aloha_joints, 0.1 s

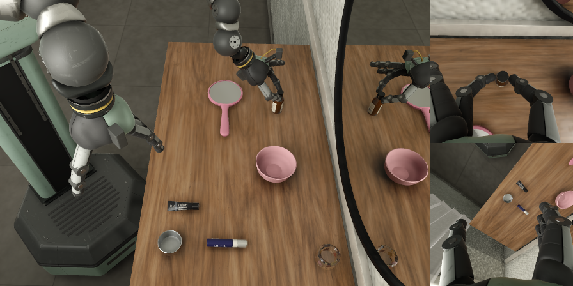R joints 129 -2 -121 77 -68 45 77, 559 25 1112, 0 0 -100, 0 100 0, 126, tips 0 -75 145, 23 74 147, 0 74 147, -23 74 147. L joints -12 84 -16 110 -32 -48 -141, 489 584 833, 51 44 -74, 65 -76 -1, 23, tips 0 23 144, 23 -102 129, 0 -18 147, -23 -102 129. Torso joints 730. Camera 925 -91 1639, -43 41 -81, 69 73 0
[-0.214, 1.469, -0.284, 1.918, -0.563, -0.833, -2.462, 0.18, 0.000, 0.023, 0.144, 0.023, -0.102, 0.129, 0.000, -0.018, 0.147, -0.023, -0.102, 0.129, 2.256, -0.038, -2.109, 1.337, -1.192, 0.791, 1.338, 1.00, 0.000, -0.075, 0.145, 0.023, 0.074, 0.147, 0.000, 0.074, 0.147, -0.023, 0.074, 0.147, 0.730]

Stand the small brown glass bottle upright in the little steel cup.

[-0.215, 1.473, -0.284, 1.919, -0.564, -0.832, -2.459, 0.12, 0.000, 0.019, 0.144, 0.023, -0.102, 0.129, 0.000, -0.013, 0.147, -0.023, -0.102, 0.129, 2.256, -0.038, -2.109, 1.337, -1.192, 0.791, 1.338, 1.00, 0.000, -0.075, 0.145, 0.023, 0.074, 0.147, 0.000, 0.074, 0.147, -0.023, 0.074, 0.147, 0.730]
